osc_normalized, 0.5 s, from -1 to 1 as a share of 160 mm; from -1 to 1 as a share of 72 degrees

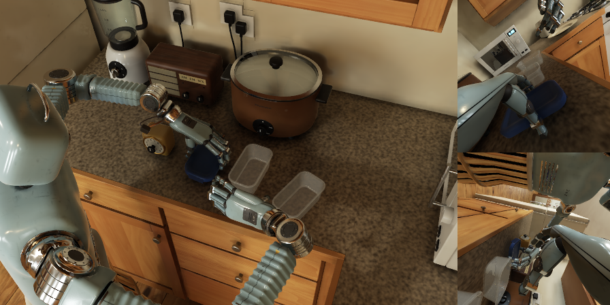R 497 -52 142, 54 70 -47, -79 61 0, 108, tips 16 25 127, 25 153 128, 7 153 128, -12 154 122, -27 154 105. L 473 193 35, -6 -6 -100, -71 71 0, 101, tips 16 -33 128, 25 -149 126, 6 -150 127, -11 -151 122, -28 -141 106. Camera 240 -713 1145, 21 61 -76, 92 -39 -5

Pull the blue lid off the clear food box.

[0.000, -0.001, 0.000, 0.000, 0.000, 0.000, -1.00, 0.000, 0.000, 0.000, 0.000, 0.000, 0.000, 0.000, 0.000, 0.000, 0.000, 0.000, 0.000, 0.000, 0.000, 0.000, -0.008, 0.001, -0.089, 0.000, 0.000, 0.000, -0.58, 0.000, 0.000, 0.000, 0.000, 0.000, 0.000, 0.000, 0.000, 0.000, 0.000, 0.000, 0.000, 0.000, 0.000, 0.000]
